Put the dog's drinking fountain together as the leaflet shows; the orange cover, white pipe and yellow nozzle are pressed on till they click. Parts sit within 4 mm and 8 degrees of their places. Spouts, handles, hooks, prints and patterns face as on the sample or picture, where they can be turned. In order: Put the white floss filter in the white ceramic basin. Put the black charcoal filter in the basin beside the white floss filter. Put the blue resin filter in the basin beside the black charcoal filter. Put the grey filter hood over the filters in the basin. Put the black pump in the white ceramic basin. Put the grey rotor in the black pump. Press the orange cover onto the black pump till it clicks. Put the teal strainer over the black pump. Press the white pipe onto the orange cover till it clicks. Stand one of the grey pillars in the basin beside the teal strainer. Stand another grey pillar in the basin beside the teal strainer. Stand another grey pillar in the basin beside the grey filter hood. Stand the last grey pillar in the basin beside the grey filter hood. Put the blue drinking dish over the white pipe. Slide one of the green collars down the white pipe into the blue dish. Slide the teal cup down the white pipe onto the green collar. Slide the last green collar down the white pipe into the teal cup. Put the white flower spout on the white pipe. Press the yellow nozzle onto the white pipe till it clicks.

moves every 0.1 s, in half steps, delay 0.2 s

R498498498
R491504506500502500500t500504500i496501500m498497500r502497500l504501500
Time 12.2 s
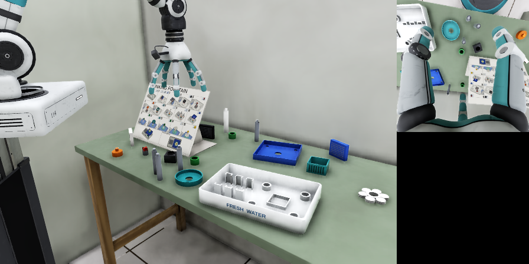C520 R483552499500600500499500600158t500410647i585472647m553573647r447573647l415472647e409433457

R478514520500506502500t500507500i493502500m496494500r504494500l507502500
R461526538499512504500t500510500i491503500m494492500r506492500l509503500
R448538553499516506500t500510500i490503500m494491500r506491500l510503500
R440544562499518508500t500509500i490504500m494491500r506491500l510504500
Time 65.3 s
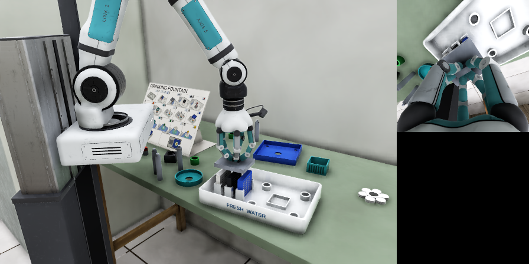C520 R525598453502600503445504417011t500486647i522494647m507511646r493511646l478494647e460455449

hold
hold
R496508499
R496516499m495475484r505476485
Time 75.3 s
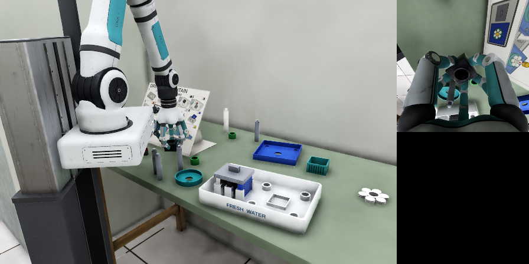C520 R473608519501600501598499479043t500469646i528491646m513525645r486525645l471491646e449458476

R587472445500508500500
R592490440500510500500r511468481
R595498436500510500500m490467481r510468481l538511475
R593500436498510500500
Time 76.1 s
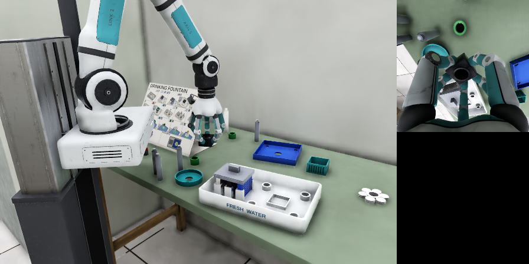C520 R508598495499600501594502466043t500468647i528491646m514525645r486525645l471491646e454456461

R578500419498510500500
R575500414498510500500m493467482r507467482l538512474
R571500411498510500500
R566500408500510498500m494467482r506467482
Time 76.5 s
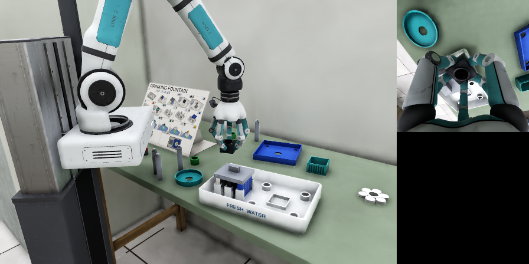C520 R528598476498600502591502459043t500468647i528491646m514525645r485525645l471491646e464458457

R562500406500510498500
R560500403498510500500i463512474m495466482r505467482
R558502403498510500500
R556510405498508500500m496466483r504467483
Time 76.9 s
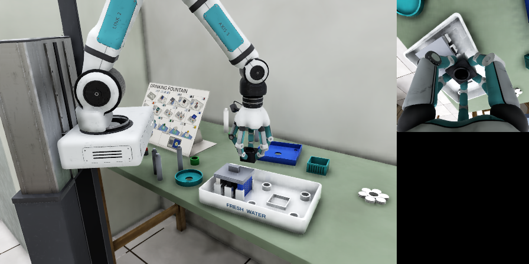C520 R540598459498600502588502453043t500468647i528491646m514525645r485525645l471491646e470460452

R553526408500508500500
R544548425500508500500
R530570449m497466482r503466482l538512473
R515572472498502500500
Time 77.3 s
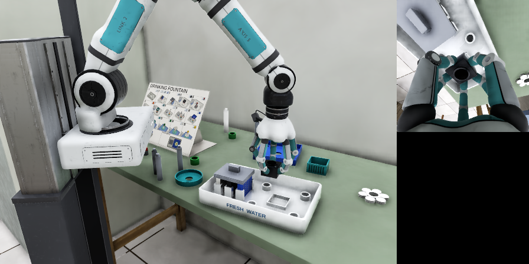C520 R553604437498600503584503447044t500468647i528491646m514524645r485525645l471491646e484468443

R506554489498502498500
R500530498m498466483r502466483
R498510500
Rm499466483r501466483
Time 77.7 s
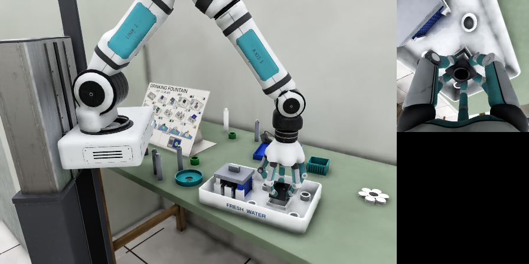C520 R555615434498600502584503445044t500468647i528491646m514524645r485524645l471491646e491474441

R498498500
hold
Rt500531482m500466483r501466483l539513473
hold
R496498499
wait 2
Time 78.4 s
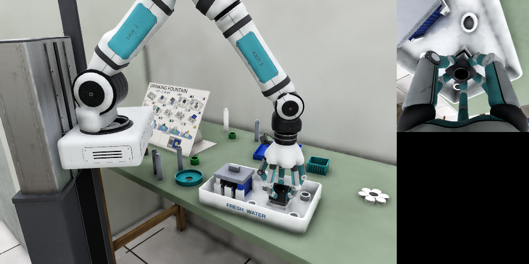C520 R555616434499600502584502445044t500468647i528491646m515524645r484524645l471491646e492475441

hold
R498504500500498502500
R500510502
R500512502
R500512500
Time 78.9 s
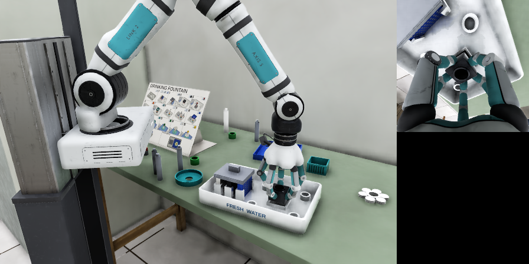C520 R555618434498600501584503446044t500468647i528491646m515524645r484524645l471491646e493476441

R498512498i462512473m500466484r500467484l539512473
R498512500
R498506500
hold
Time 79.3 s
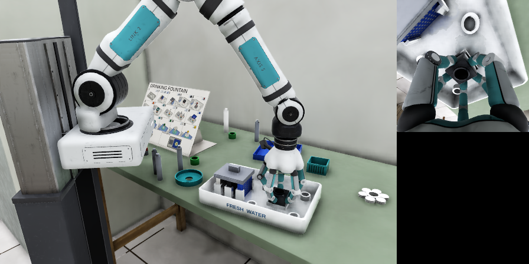C520 R555620434498600501584503446044t500468647i528491646m515524645r484524645l471491646e494477441

hold
Rt500512494i480506489m503487495r498488495l522506488
Rt500483500i508497500m504506499r496506499l492497500
Ri506498499l494498499
Rt500482500i507498498m504505498r496505498l493498498
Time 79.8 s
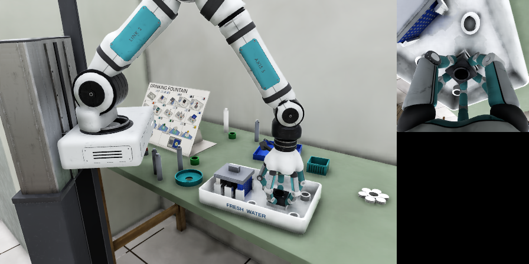C520 R555621434498600501584503446045t500467646i528491646m515525645r484525645l471491646e495477441

Rt500485500i509498500m506507500r494507500l491498500
R498500500t500493500i512497501m508510502r492510502l488497501
Rt500498501i514496502m510511503r490512503l486496502
Rt500502500i512496501m509510502r491510502l489496501
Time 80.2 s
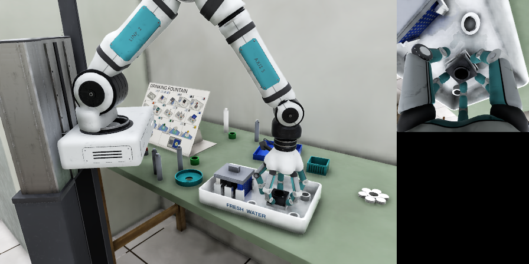C520 R555621434498600501584503446070t500446646i537488645m520531644r479531643l463488645e495477441

Rr494506501
R498498498
hold
hold
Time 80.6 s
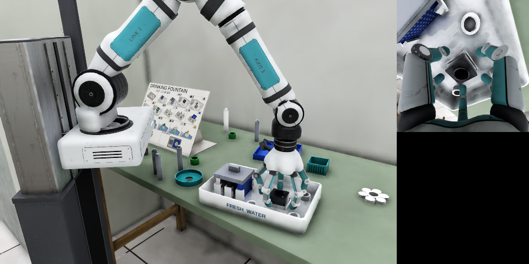C520 R555621434498600501584503446090t500447646i550484646m530543646r469543646l450484646e495477441

R498476500t500502500i498500500m499498500r501499500l502501500
R498452502t500505500i495501500m497495500r503496500l505502500
R499428516t500508500i492503500m495493500r505493500l508503500
R500418535t500510500i490504500m494491500r507491500l510503500
R500440567500498500500t500511500i489504500m493491500r507491500l511503500
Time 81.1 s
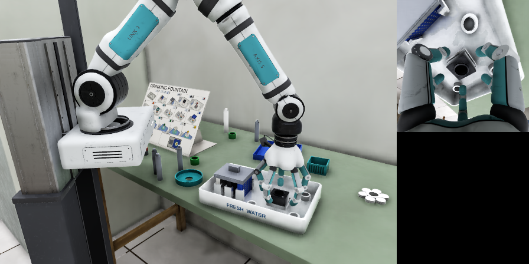C520 R555617434498600501584503446087t500449646i549484646m530541646r469542646l451484646e492475441

R499472593500496500500t500512500i489503500m493490500r507491500l511503500
R497494605t500512500i489503500m493491500r507491500l511504500
R495500607500498500500t500512500i489503500m493490500r507491500l511504500
R479504602500496500500t500503499i496502499m498496499r502496499l504502499
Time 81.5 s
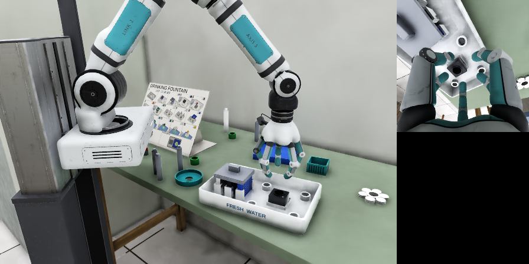C520 R555604451498600501585502447058t500463647i536488646m521530646r478531646l464488646e485469450

R460504598t500512495i483506493m490486493r510486493l517505493
R441504589502496498500t500502500i499501500m499499500r500499500l501500500
R430504581502496498500i499500502m500500502r501499502l501500502
R424504573502496500500t500502500i496501499m497496499r503496499l505502499
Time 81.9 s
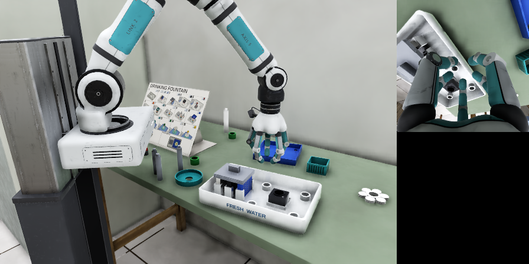C520 R551605470498600500586502449040t500472645i527491645m516522645r483523645l473492645e484468457

R418504570500496500500t500515492i478507488m487482488r513482488l522507488
R413506563500496500500t500499500i501500500m501500500r500501500l499500500
R410506561502494500500t500494503i507498504m505507504r496506504l492497504
R408504556
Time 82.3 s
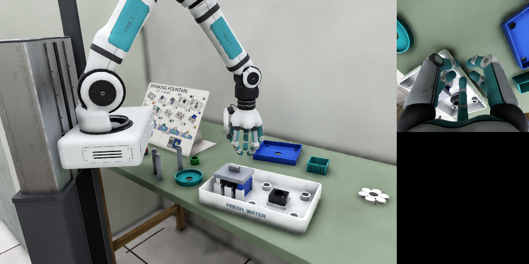C520 R536607487499600500587501452024t500479644i518494643m511515643r489516643l482494643e476465464

R405504554502496500500
R405504552500496500500
R404504549500496500500l499500500
R402504549502496500500
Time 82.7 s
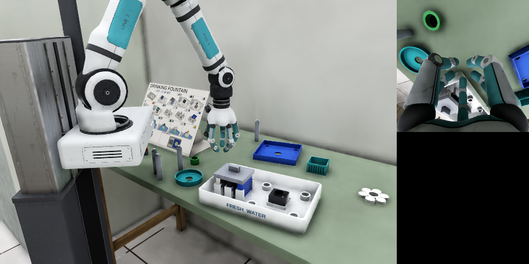C520 R516608500499600500589501455037t500473646i525492646m515521646r485521646l475492646e467462469

R402504547502496500500
R402504547500496500500
R402506547500496502500
R402504547502496502500
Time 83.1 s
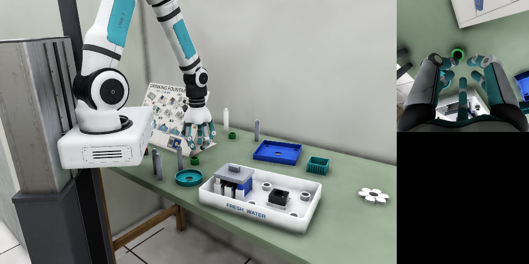C520 R493609512500600500591500458038t500473647i525492647m516522647r485521646l475492646e456459474

R402504545502496500500
R402504547502496500500
R402506547502494502500
R402504547
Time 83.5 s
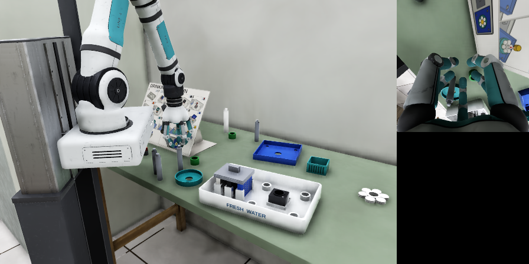C520 R475611521500600499592499460038t500473647i525492647m516522647r485521646l474492646e450459478

R404504547500496500500
R409506544500496500500
R419508540
R446516527502498502500
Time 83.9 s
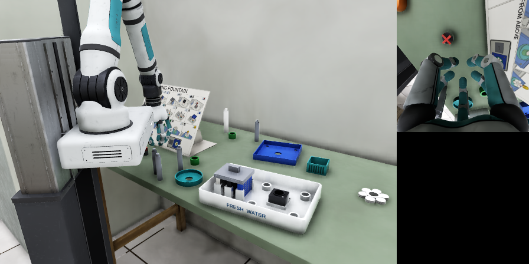C520 R454612532501600499593499463038t500473647i525492647m516522647r485521646l474492646e442460483

R473522513
R493516505
hold
hold
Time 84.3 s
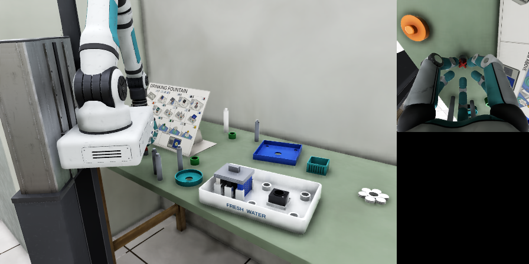C520 R441616538501600499594499465038t500473647i525492647m516522647r485521646l474492646e437463491

hold
hold
hold
hold
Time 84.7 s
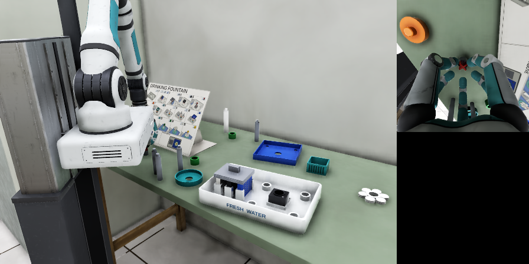C520 R441616538500600500594500465038t500473647i525492647m516522647r485521646l474492646e437463491

R502498498
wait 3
R500512498500498500500
R498524498
R498526498500498500500
R498518498
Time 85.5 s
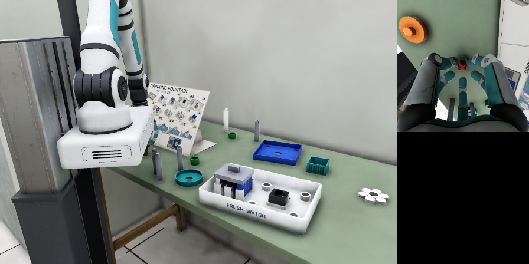C520 R441617538500600500594500465038t500473647i525492647m516522647r485521646l474492646e438464491

R500510498
hold
hold
hold
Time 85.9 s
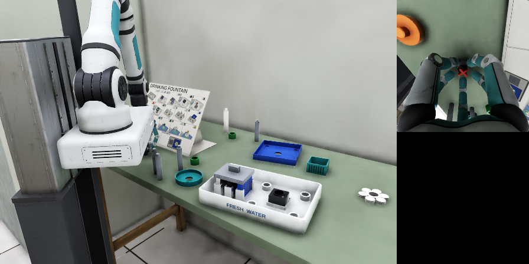C520 R441622538500600500594500466038t500473647i525492647m516522647r485521646l474492646e438466496

Rt500504500i497501500m498497500r502497500l503501500
Rt500507500i493502500m496494500r504495500l506502500
Rt500510500i490503500m494492500r506492500l509503500
Rt500504500i497501500m498497500r502497500l504501500
Rt500508496i489503494m493490494r507490494l511504494
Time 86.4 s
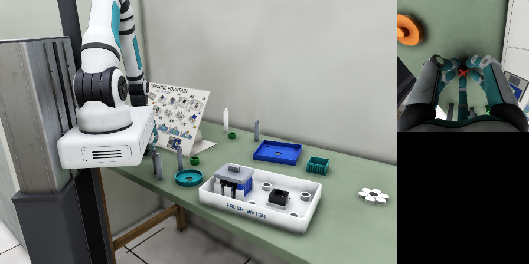C520 R441622538500600500594500466030t500478647i522493647m514519647r487519647l478493647e438466496

Rt500501500i498500500m499499500r501499500l501500500
Rt500503501i497501501m498497501r502497501l503501501
Rt500502499i497502498m498498499r502496498l502501499
Rt500513492i482506487m489485487r511484487l518506488
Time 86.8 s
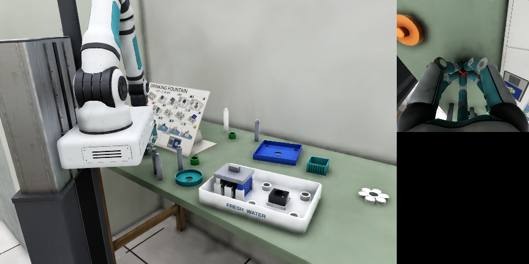C520 R441622538500600500594500466018t500483646i516495646m510513646r490514646l484495646e438466496

Rt500521485i471510476m482476476r518475475l528509477
R500486498i474509479m484478479r519475475l523508481
R501464496t500520486i474510479m484477479r520475475l523509482
R512440490t500520485i474510478m484477478r520475475l523509481
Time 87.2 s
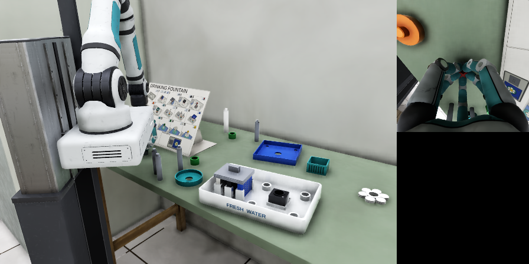C520 R441621538500600500594500466011t500486644i511495643m507510643r491511644l490496642e438466496

R530424479
R553430465500502500500l522510481
R576456451498504498500m485476478
R590478443496506497500
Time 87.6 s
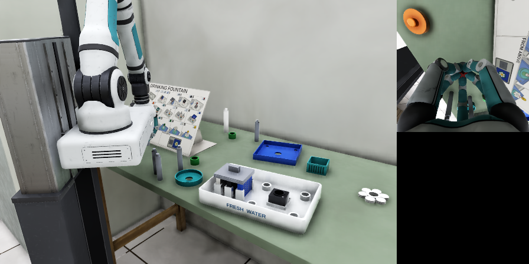C520 R445608535500600500594500466011t500487644i511495643m506510643r491511644l490496642e438460484

R594488442496506497500
R594492440498504498500
R595494438499504496500
R595494436499504496500
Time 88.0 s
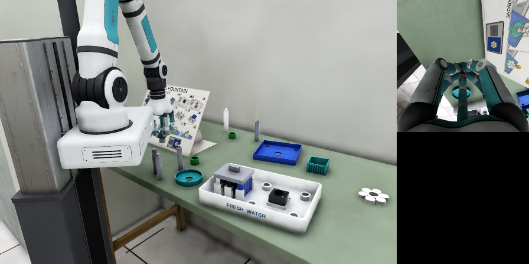C520 R467603522501600499593499462011t500487643i511495643m507510643r491511644l490496642e444456470

R593494436497506495500i474511478l522510483
R591494435497506495500
R590494433497504495500
R588492431499504496500
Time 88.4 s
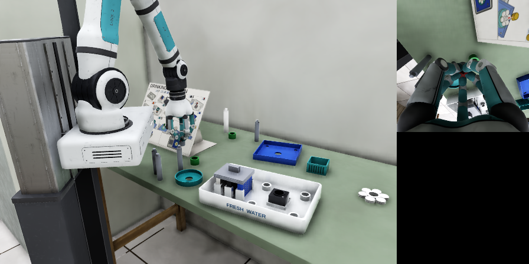C520 R487602508503600498591497458011t500487643i511495643m507510643r491511644l490496642e448455465

R587492426499504496500
R585492424497504495500m485475477r520475474l521511483
R583494422497506495500
R580494421497506495500
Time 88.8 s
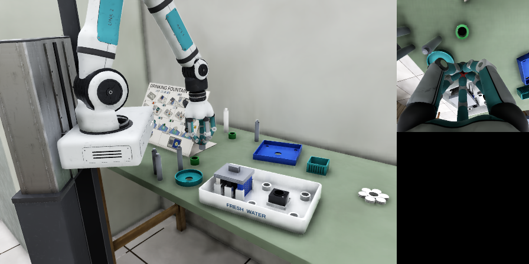C520 R505601493505600497590495456011t500487643i512495643m507510643r491512644l490496642e453456461

R578494419497504495500
R576492416497504495500
R573492414498506498500
R571492411498506498500
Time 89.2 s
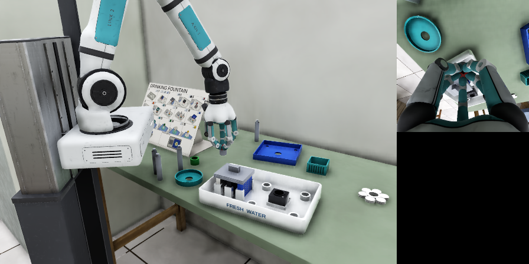C520 R520600478506600496588492453011t500487643i512495643m507510643r491512644l490496642e457456458

R569494411497504495500
R567494411497504495500i474512477r521475473l520511483
R567494411497504495500
R567496411499504496500
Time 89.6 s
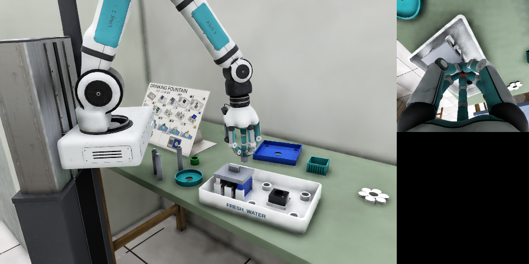C520 R535598460508600495586491450011t500487643i512495643m507510643r491512644l490496642e464458454

R565500412498506498500
R557516423496506497500m486474477
R541542444
R524552468
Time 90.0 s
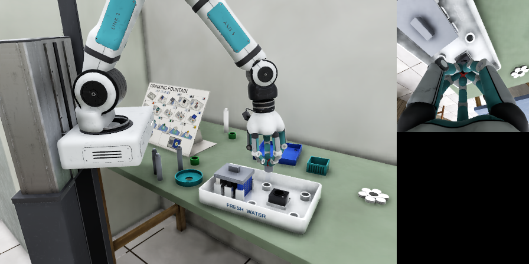C520 R550599440509599493583489446011t500487643i512495643m507510643r492512644l490496642e475462447

R509546485m486474476r521474473l519511484
R499530496
R496512499500500498500
R498500500
